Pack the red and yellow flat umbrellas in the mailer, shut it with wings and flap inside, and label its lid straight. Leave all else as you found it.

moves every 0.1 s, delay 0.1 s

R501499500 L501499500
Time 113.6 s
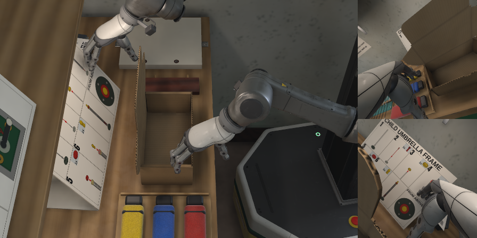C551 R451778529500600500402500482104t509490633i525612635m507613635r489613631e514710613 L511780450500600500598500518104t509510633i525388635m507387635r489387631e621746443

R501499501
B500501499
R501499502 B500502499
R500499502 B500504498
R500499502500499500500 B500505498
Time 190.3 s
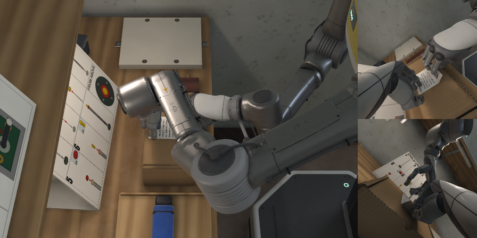C551 R500791486446580527417444500000t517543634i525556635m507555635r489555631e603773540 L483788479505599486499486401021t516468634i525431635m506430635r488430631e519708389

L509513511e500508509
L503512503500500501500
L500509500
L501506500
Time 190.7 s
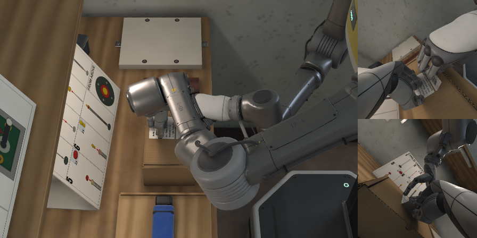C551 R500791486446580528417444500000t517542634i525555635m507555635r489556631e603773540 L485793481504599487499487401020t516468634i525431635m506432634r488430631e520711391

hold
Rt502509497i499495498m499496498 L501505499i500499501m500498502
Rt502510496 Li500498501m500497502
hold
Rt502508498i499496499m500497499 Li500497502m500495503
Rt501503500i500499500m500499500 Li500496502
Rt500499500i500501500m500501500r500501500 Lm500494503
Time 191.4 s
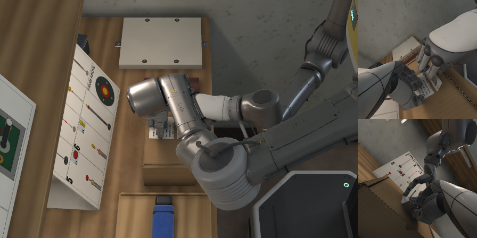C551 R500791486446580528417444500000t517543634i525555635m506555635r489556631e603773540 L485793482504599487499487401019t516468634i525433635m506433634r488430631e520711391

R500498501 L501507499i500495501
Rt500499500i500501500m500501500r500501500 Lm500493503
Rt500499500i500502500m500502500r500502500 Li501494501
Rt499497500i500503500m500503500r500504500 Lm501492503
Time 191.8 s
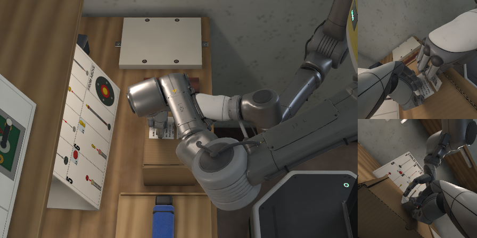C551 R500791486446580528417444500000t517541634i525556635m506556635r489557631e603773540 L485793482504599487499488401019t516468634i524433635m506433634r488430631e520711391

R501498501t499492500i500508500m500509500r500509500 Li501493502m501491504
R502498501t498490500i500508500m500509500r500508501 Lm501490504
R503497501t499491500r500506501e498500502 L501507498
R504496501t499493500 Li500492502m500490504
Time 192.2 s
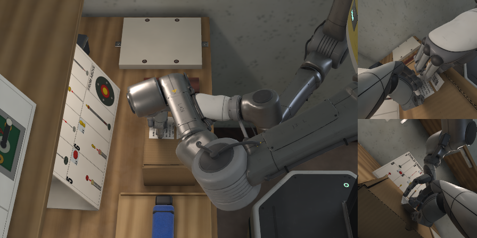C551 R500791486446580527417444500015t516534634i525565635m506566635r489566631e603773540 L485793482504599488499488401019t516468634i525432635m507433634r488430631e520711391

R506495501r500501500 L501507499m500489504
R508494502
R511493504 Li500492502m500489504
R515493507t500498500
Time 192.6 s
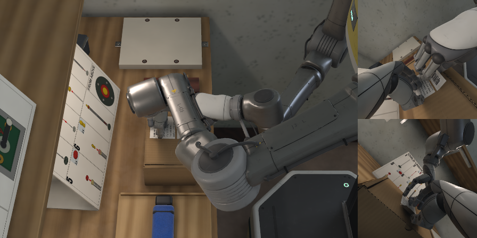C551 R501790486446579527417444500020t515531634i525566635m506567635r488567631e604774541 L485793482504599488499488401021t516468634i525431636m507431635r488430631e520711391

R519492511i500501501 Lm500490504
R521491513
R519492511t500499499 Li500495501
R514494507 Lm499494503
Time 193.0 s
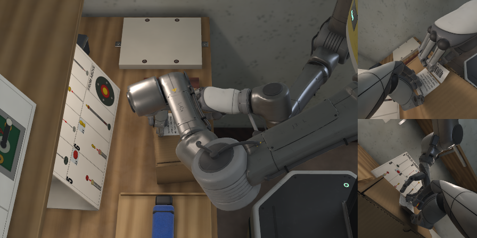C551 R508788491446579527417444500019t515532634i525567636m506567635r488567631e611773546 L485792482504599488499489401024t516468634i525429636m507427636r488430631e520711391

R508495504t500498500 Lm499496502
Li499495501m499497502
Li499495501m499498501
Li499496501
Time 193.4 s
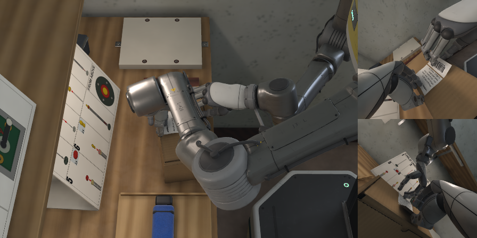C551 R510787492446579527417444500018t516532634i525567636m506567635r488567631e612773546 L485792482505599489499489401024t516468634i525430635m507426637r488430631e520711391

Lm500499501
R501500500t500499501 Lm500500501
R499502499t500502501
R496503499t501504500 L501506496m500501502
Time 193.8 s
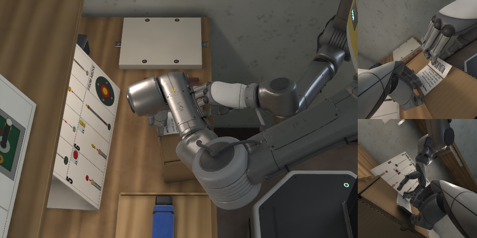C551 R510787492446580527417444500020t515531634i525567636m506567635r488567631e612773546 L485793483504599488499488401023t516468634i524430635m506427636r488430631e520711391

R495504499 L501502496
R496504499 L502496495498499500500i501496501m500502501
R498502499 L503490493498498500500i501498501m500503500
L508486484499495500500i501502500
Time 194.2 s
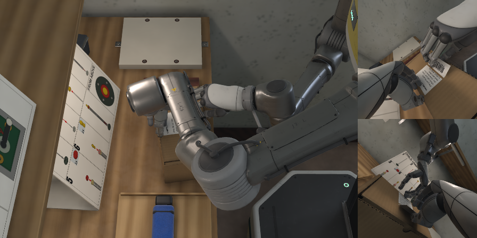C551 R508789492446580528417444500016t516534634i525567636m506567635r488567631e611774546 L485792481505599487500487401025t516468634i525426636m506428637r488430631e520710389

L514488473500493500500i500504499m500502498
L521494465500491500500
L526498463500491499500m500500499
L533501473500493499500i500501500
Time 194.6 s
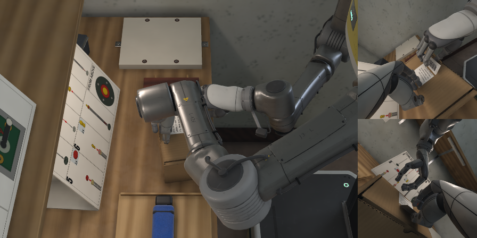C551 R508789492446580527417444500016t516534634i525567636m506567635r488567631e611773546 L492788469505599487511487401021t516468634i525430636m506431635r488430631e527709373

R500500501499500498500 L537503485500496500500
R500500501498498494500 L533507495499498500500
R499500502497496490500e493500502 L524510500
R497501502495495487500e482499510 L513512502
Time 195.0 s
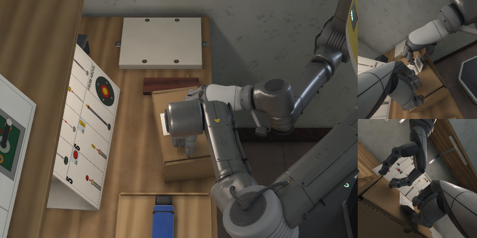C551 R508789491451583525414449499016t516534634i525567636m506567635r488567631e610774546 L505790463506599487517487402021t516468634i525431636m506431635r488430631e535713366

R495501502494495485500e470497518 L506513501
R496501501494494483500e467496518 L502511501
R497501501495493483500e474497510 L501508500
R497501501495494483500 L501506499
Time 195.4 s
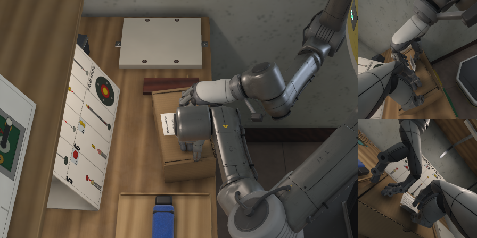C551 R507791491469594514405470494016t516535634i525567636m506567635r488567631e599772553 L507794464506599488516487402019t516468634i525433635m506433634r488430631e536716366

R496501500494494483500 Li500497501m500497502
R495501500494494483500 Lm501496502
R495501501495495484500 Li500496501
R497501501496496488500 Lm501495502
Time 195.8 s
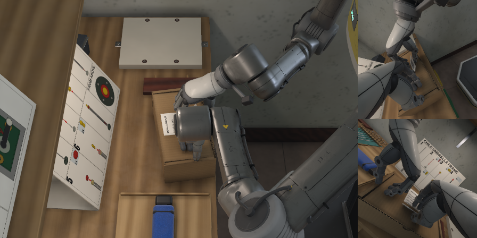C551 R506792491490599505401491488016t516535634i525567636m506567635r488567631e593772552 L507794464506599488516487402019t516468634i525433635m506433634r488430631e536716366

R498500501497497492500 Li500495501
R499499500498498496500 Lm500494503
R500499500 Li500494501m500494503
Lm500493503
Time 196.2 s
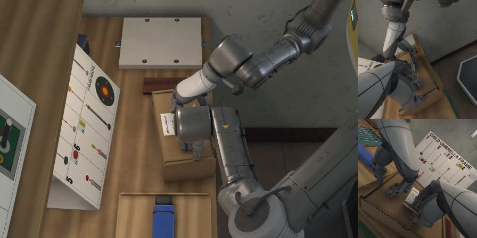C551 R505792491503600501402503483016t516535634i525567636m506567635r488567631e589771552 L507794464506599488516487402019t516468634i525433635m507433634r488430631e536716366

Li500494502
Li500494502m500493504
Lm501492504
Li500493502
R500500501 Lm501492504
Lm500491504
Li501493502
hold
Lm501490504
Rt499497500i500503500m500503500r500504500
Rt499493500i500507500m500507500r500507500
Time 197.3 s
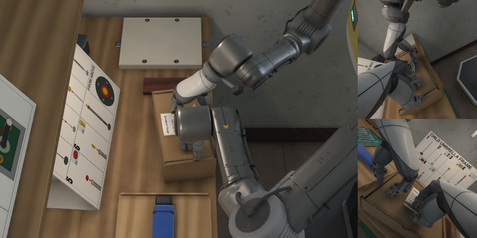C551 R505792491503600501401503483016t516535634i525567636m506567635r488567631e589771552 L507793464506599488516487402020t516468634i524431635m507432635r488430631e536716366

Rt498490500i500510500m500509500r500510500 Lm500490504
Rt498489500i500510500m500510500r500510500 Li501492501
Rt498489500i500510500m500511500r500511500 Lm500489504
Ri500507500
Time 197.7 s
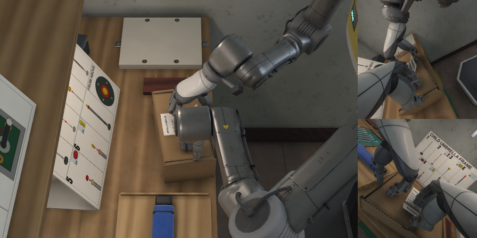C551 R505792491503600501401503483036t514525634i525577636m506577635r488578631e589771552 L507793464506599488517487402020t516468634i525431635m507432635r488430631e536716366

hold
Lm500488505
hold
hold
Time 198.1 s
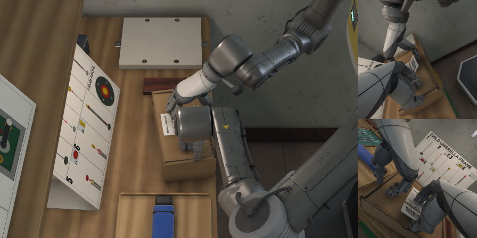C551 R505792491503600501401503483051t513517634i525584636m506585635r488585631e589771552 L507793464506599488517487402021t516468634i525430635m507432635r488430631e536716366

Li501494502
Lm500487505
R501500501
hold
Li501495501
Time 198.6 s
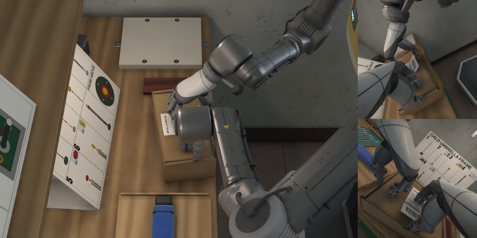C551 R506792491503600501401503483051t513517634i525584636m506585635r488585631e589771552 L507793463506599488517487402021t516468634i525430636m506431635r488430631e536716366

R501500500
Lm500486505
R501500501
hold
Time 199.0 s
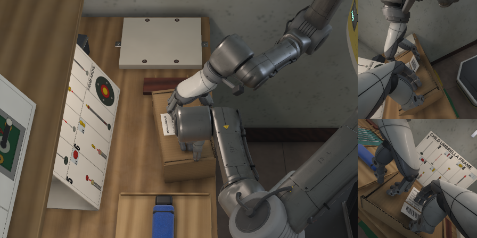C551 R506793491503600501401503483051t513517634i525584636m506585635r488585631e589771552 L507793463506599488517487402021t516468634i525430636m506431635r488430631e536716366

hold
hold
Li501496501m500485505
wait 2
R503499499500500503500e503500503
R507497497499501506500e510501505
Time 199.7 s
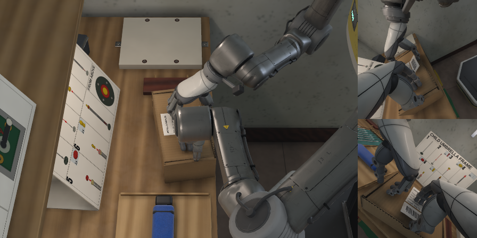C551 R506792491502600501401502483051t513517634i525584636m506585635r488585631e590771552 L507793463506599488517487402021t516468634i525430636m507431635r488430631e536716366

R511496495498501511500 L501506500m500484505
R514496493497501515500 L501504499
R516498490497500517500 L500498499i501497501
R515501488497500518500 L498491497i501498500e495489499
